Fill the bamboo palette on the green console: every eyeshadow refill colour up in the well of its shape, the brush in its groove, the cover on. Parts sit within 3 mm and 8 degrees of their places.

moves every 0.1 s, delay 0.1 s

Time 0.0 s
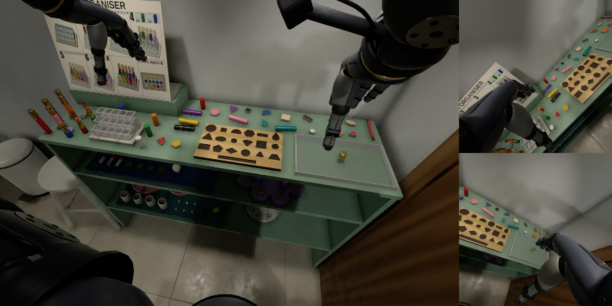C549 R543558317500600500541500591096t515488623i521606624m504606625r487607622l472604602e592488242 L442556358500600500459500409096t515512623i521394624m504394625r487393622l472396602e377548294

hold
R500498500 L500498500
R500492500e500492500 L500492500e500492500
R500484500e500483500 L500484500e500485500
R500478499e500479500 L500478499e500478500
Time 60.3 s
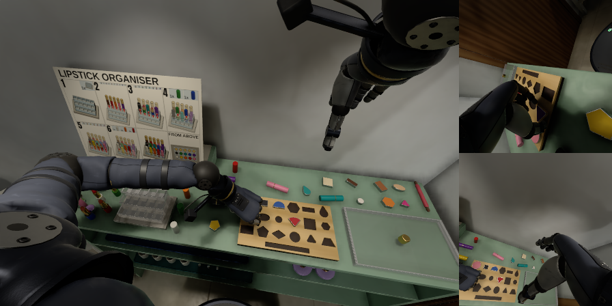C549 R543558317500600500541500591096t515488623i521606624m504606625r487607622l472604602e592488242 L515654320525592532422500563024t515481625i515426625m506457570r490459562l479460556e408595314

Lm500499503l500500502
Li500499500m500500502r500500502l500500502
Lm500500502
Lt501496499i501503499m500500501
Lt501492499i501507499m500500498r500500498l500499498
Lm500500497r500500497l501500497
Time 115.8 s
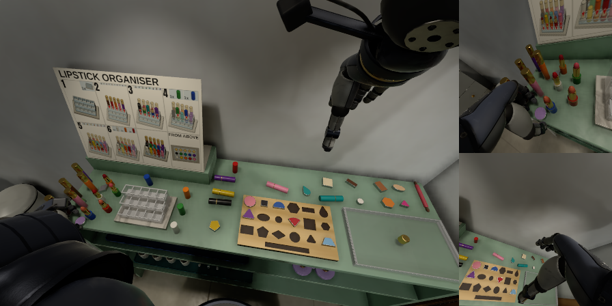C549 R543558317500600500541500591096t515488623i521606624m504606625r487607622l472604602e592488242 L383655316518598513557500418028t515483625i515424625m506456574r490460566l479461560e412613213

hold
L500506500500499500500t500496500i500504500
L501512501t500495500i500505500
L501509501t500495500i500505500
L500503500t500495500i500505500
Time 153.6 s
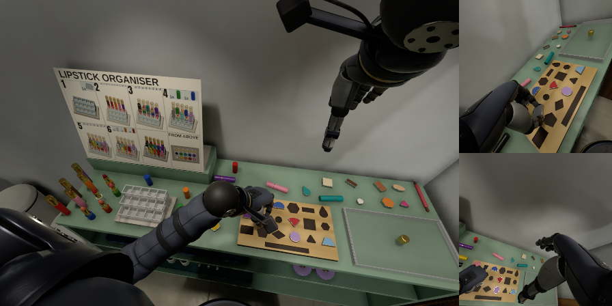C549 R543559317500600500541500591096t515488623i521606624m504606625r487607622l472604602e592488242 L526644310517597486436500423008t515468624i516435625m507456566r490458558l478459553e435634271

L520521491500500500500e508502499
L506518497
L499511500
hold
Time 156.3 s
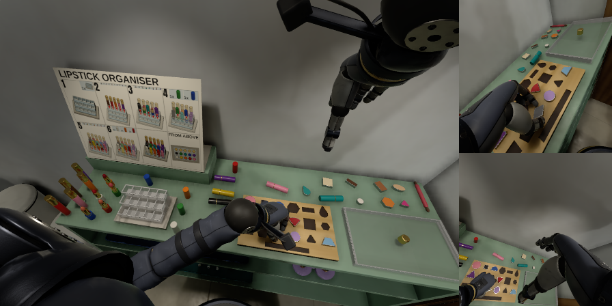C549 R543558317500600500541500591096t515488623i521606624m504606625r487607622l472604602e592488242 L535655306520596482434499425013t515472624i516433625m507456566r490458558l478459552e438634269

L478486506503496499500t500502500m500501504r500501503l500500502
L466489508504494499500i500499500m500500506r500501504l500500503
L457492511505493500500m500500506l500501503
L454495512505492500500t500501500m500500505
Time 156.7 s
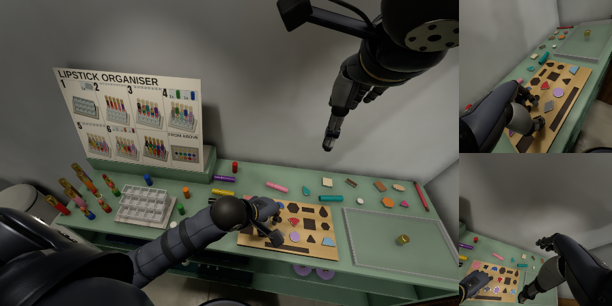C549 R543558317500600500541500591096t515488623i521606624m504606625r487607622l472604602e592488242 L526649308521597486438503422014t515474624i516433625m507457569r490459560l478459554e431633268

L456498511505492500500m499500502r500500502l500500502
L462499510505493501500m499500502l501500502
L472500507503495501500i499500500r500500502
L482500505502497500500m500500501r500500502l501500502
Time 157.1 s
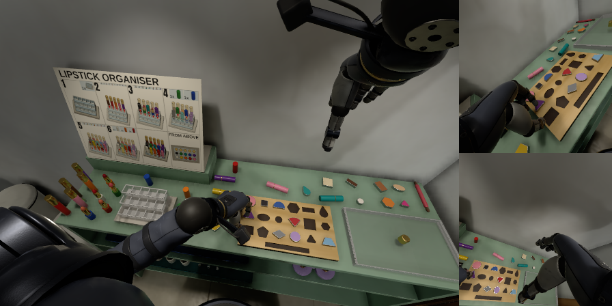C549 R543558317500600500541500591096t515488623i521606624m504606625r487607622l472604602e592488242 L508648314522597497447509416015t515474624i516432625m506456573r490459563l478460557e414628262

L491500502r500500502
Lr500500502l500500501
L500500500l500501501
hold
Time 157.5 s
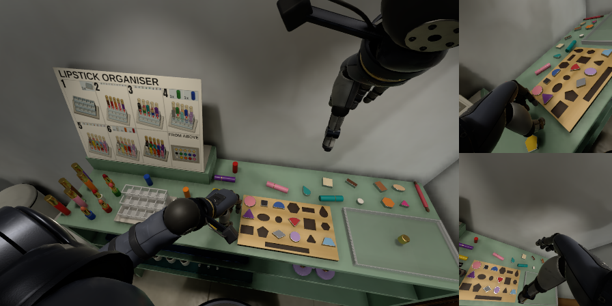C549 R543558317500600500541500591096t515488623i521606624m504606625r487607622l472604602e592488242 L503648315522597499449511414016t515474624i515431625m506456574r490459566l478460559e409625260

hold
Lt500507501i500490500m500499505r500500501
Lt498527501i500474498m499488524r500500513l501501505
Lt499545494i502452489m497454540r497475542l499493529
Lt500548486i504452484m498423530r496435546l495460545
Lt499536482i503469486m499425509r497414524l488423526
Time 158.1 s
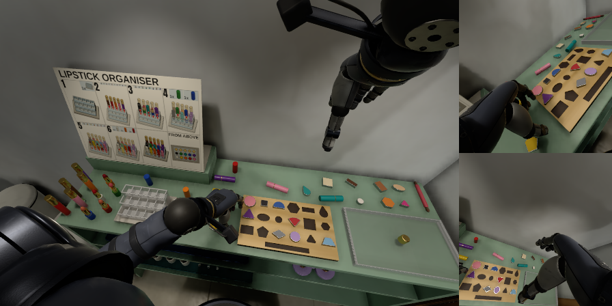C549 R543558317500600500541500591096t515488623i521606624m504606625r487607622l472604602e592488242 L503648315522598499449510414058t514498626i515405624m505445599r490459583l479462568e410625260

Lt500521485i504483489r500431497l490425499
Lt501509492i503493495
Ll502484487
Lt501501499l502494494
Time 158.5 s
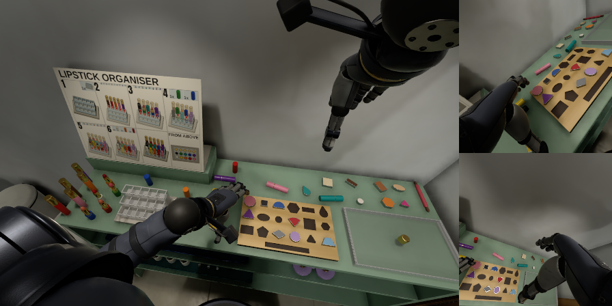C549 R543558317500600500541500591096t515488623i521606624m504606625r487607622l472604602e592488242 L503648315522598499449510414096t514535607i520371608m504371609r487372606l468383592e410625260

L498495500500502500500
L496489501500506500500l500497496
L491486503501511500500
L486486505502515500500
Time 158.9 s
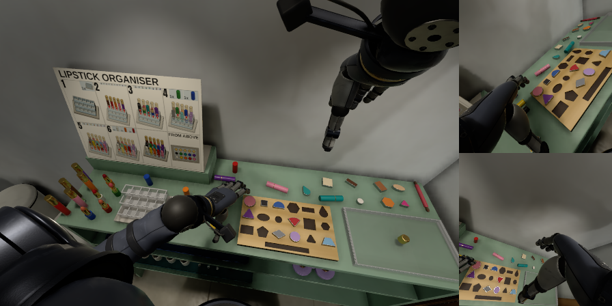C549 R543558317500600500541500591096t515488623i521606624m504606625r487607622l472604602e592488243 L502645315522598498446511417096t515536606i521370607m504370608r487370604l470377585e407624263

L479485506502517500500l500499500
L472485508503516500500l500500501
L463485510504513499500l500500501
L456484511504509498500
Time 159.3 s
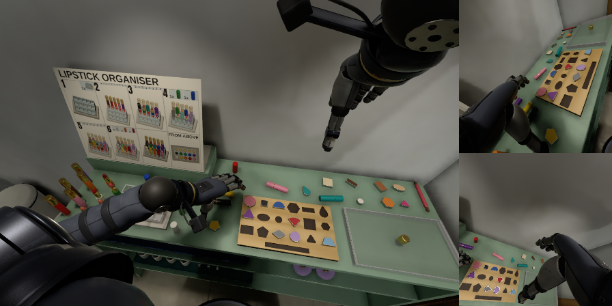C549 R543558317500600500541500591096t515488623i521606624m504606625r487607622l472604602e592488242 L493639318521598497428513432096t515536606i521370607m504370608r487370604l469375583e391609273

L456485511504502498500e464444484
L459488511505496499500e482478461
L457491511505491499500e492496446
L452492512505486499500e501506438
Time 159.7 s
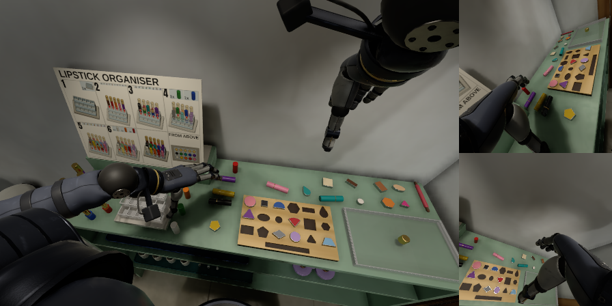C549 R543558317500600500541500591096t515488623i521606624m504606625r487607622l472604602e592488242 L474632323523597503425520437096t515536606i521370607m504370608r487370604l470376585e376587266

L449493513505483500500e512519433
L450495512505482501500e525531437
L453496511505481501500e529529447
L455497510505480501500e525519460
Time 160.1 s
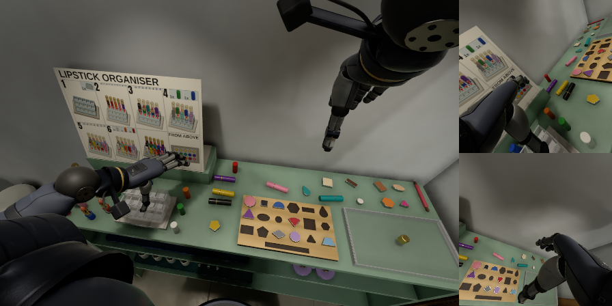C549 R543558317500600500541500591096t515488623i521606624m504606625r487607622l472604602e592488243 L453629329523596516441527424096t515536606i521370607m504370608r487370604l470376585e380593240

L456497510504480501500e519512470
L456498511504480501500
L455498511505481502500
L454498511505481502500
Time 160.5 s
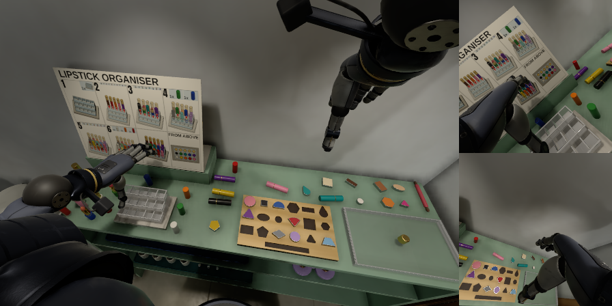C549 R543558317500600500541500591096t515488623i521606624m504606625r487607622l472604602e592488243 L433626334515595529465532412096t515536606i521370607m504370608r487370604l470376585e389599226

L454498512505481502500
L453498513505481503500
L451498514505482503500
L450499514505482503500
